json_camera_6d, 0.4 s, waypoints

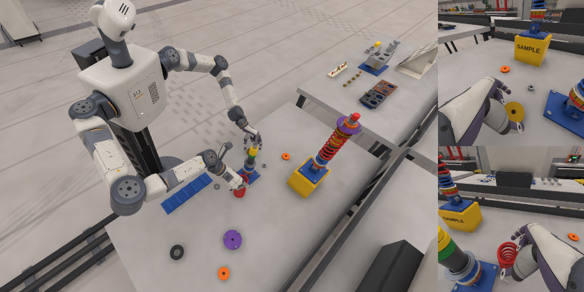R 106 156 931, 45 24 86, 58 66 -48, 48, tips 15 3 124, 15 90 125, 6 43 74, -10 40 66, -21 39 59. L 196 11 1170, -1 95 31, -100 0 -3, 48, tips 15 -4 124, 15 -90 126, 6 -44 74, -10 -40 66, -21 -39 59. Base. Camera 987, 3 -60 -80
{"right": {"position": [0.106, 0.156, 0.931], "rotation": [0.679, -0.717, -0.155, 0.583, 0.656, -0.480], "gripper": 0.048, "thumb": [0.015, 0.003, 0.124], "index": [0.015, 0.090, 0.125], "middle": [0.006, 0.043, 0.074], "ring": [-0.010, 0.040, 0.066], "little": [-0.021, 0.039, 0.059]}, "left": {"position": [0.196, 0.011, 1.170], "rotation": [0.023, 0.308, -0.951, -1.000, -0.004, -0.026], "gripper": 0.048, "thumb": [0.015, -0.004, 0.124], "index": [0.015, -0.090, 0.126], "middle": [0.006, -0.044, 0.074], "ring": [-0.010, -0.040, 0.066], "little": [-0.021, -0.039, 0.059]}, "base": [0.000, 0.000, 0.000]}

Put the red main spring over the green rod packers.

{"right": {"position": [0.106, 0.158, 0.934], "rotation": [0.680, -0.717, -0.155, 0.582, 0.656, -0.480], "gripper": 0.041, "thumb": [0.015, 0.009, 0.124], "index": [0.015, 0.085, 0.125], "middle": [0.006, 0.043, 0.074], "ring": [-0.010, 0.041, 0.066], "little": [-0.021, 0.039, 0.059]}, "left": {"position": [0.196, 0.011, 1.170], "rotation": [0.023, 0.308, -0.951, -1.000, -0.004, -0.026], "gripper": 0.049, "thumb": [0.015, -0.003, 0.124], "index": [0.015, -0.091, 0.126], "middle": [0.007, -0.044, 0.073], "ring": [-0.010, -0.041, 0.066], "little": [-0.021, -0.040, 0.059]}, "base": [0.000, 0.000, 0.000]}
